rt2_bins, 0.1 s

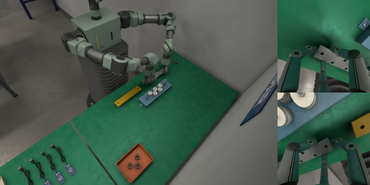R 411 151 832, 0 0 -100, -87 -50 0, 42, tips 0 -29 146, 23 14 146, -25 17 146. L 413 340 833, 0 0 -100, 86 -51 0, 41, tips 0 30 146, 23 -13 145, -25 -16 146. Base. Camera 917 -490 1787, -40 43 -81, 69 73 4

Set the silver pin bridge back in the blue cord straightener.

0 129 127 142 128 128 128 207 128 128 128 128 128 128 128 128 128 129 127 142 128 128 128 208 128 128 128 128 128 128 128 128 128 128 128 128
